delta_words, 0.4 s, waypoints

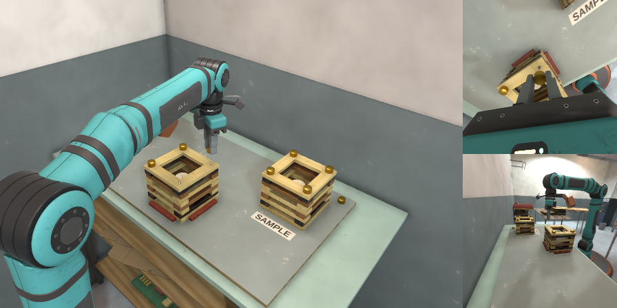R -47 579 876, 0 100 -1, 46 -1 -89, 24. Base. Camera 789, 1 57 82, 100 -2 0

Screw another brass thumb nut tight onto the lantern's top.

R left 1 down 17 tipaway 0 close 23 B500500500
